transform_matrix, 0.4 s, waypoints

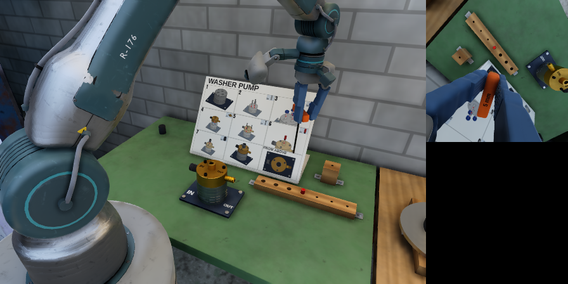R 579 -259 257, 0 1 -100, -51 86 1, 19. Base. Camera -146 -342 601, 77 37 -52, 43 -90 -2
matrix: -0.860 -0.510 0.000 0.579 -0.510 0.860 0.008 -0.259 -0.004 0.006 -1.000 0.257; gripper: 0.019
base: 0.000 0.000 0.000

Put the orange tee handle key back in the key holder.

matrix: -0.458 -0.889 0.005 0.621 -0.889 0.458 0.006 -0.326 -0.008 -0.001 -1.000 0.246; gripper: 0.000
